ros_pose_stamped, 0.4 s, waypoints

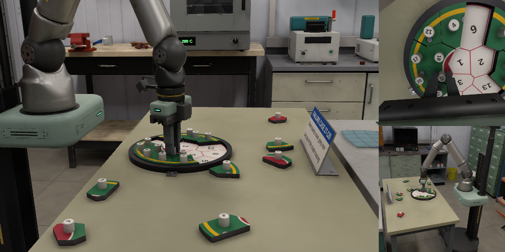R 428 -168 31, 0 0 -100, 39 92 0, 16. Base. Camera 599 -1070 354, -14 95 -28, 99 14 -2
pose: {position: {x: 0.4278, y: -0.1678, z: 0.0313}, orientation: {x: 0.197, y: 0.980, z: -0.001, w: 0.001}}
gripper: {position: 0.0159}
base: {forward: 0.0000, left: 0.0000, turn_left: 0.000}

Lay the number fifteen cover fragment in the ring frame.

pose: {position: {x: 0.4280, y: -0.1680, z: 0.0306}, orientation: {x: 0.197, y: 0.980, z: -0.001, w: 0.001}}
gripper: {position: 0.0309}
base: {forward: 0.0000, left: -0.0005, turn_left: 0.000}
